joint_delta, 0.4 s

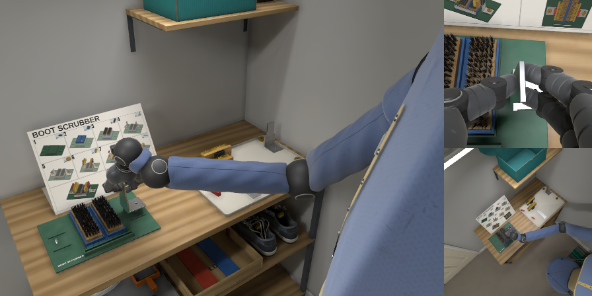R joints 34 16 -46 92 33 -93 120, 917 -127 139, 51 -27 -82, -39 -92 6, 0, tips 0 -10 175, 15 11 178, -15 11 177. Torso joints 926. Base. Camera 82 538 901, 48 -71 -52, -83 -56 1

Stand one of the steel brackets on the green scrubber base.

R498494502492501510500500t500530481i500474486m500474486 B500500500
